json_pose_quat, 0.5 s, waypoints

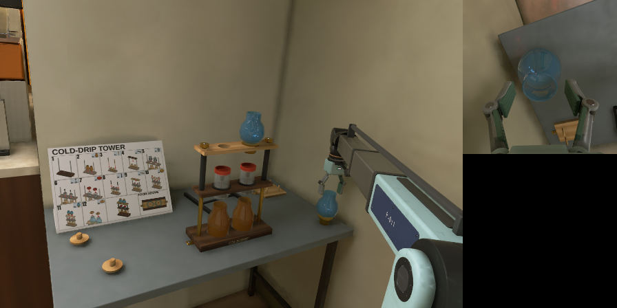R 747 -533 905, 0 1 -100, 26 97 0, 74. Camera -78 466 1433, 81 -50 -32, -50 -86 9
{"arm": {"position": [0.747, -0.533, 0.905], "rotation": [0.001, -0.131, -0.991, -0.003], "gripper": 0.074}}

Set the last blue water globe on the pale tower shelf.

{"arm": {"position": [0.747, -0.533, 0.891], "gripper": 0.039}}
